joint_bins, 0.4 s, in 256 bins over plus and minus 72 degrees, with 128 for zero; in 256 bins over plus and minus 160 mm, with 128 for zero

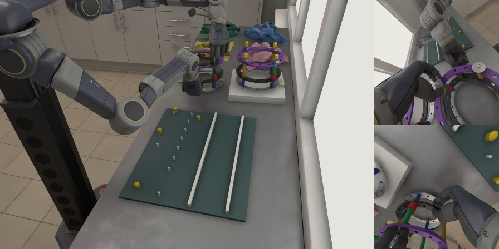R joints -4 53 -63 66 61 -63 153, 495 211 52, 12 94 -31, -4 -31 -95, 0, tips 15 39 123, 23 54 125, 6 53 126, -10 43 56, -22 42 51. L joints 46 84 -87 60 120 -79 -77, 554 234 137, 0 -2 -100, -6 100 -2, 23, tips 17 -27 124, 26 -66 125, 6 -65 126, -10 -43 56, -22 -42 51. Torso joints 660. Base. Camera 548 -823 641, -9 78 -62, 100 8 -4

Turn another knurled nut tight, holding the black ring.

128 128 128 128 128 128 128 0 128 128 128 128 128 128 128 128 128 128 128 128 128 128 128 128 128 128 128 128 128 128 82 126 129 128 127 127 128 128 125 128 128 130 134 127 129 132 128 128 128 128
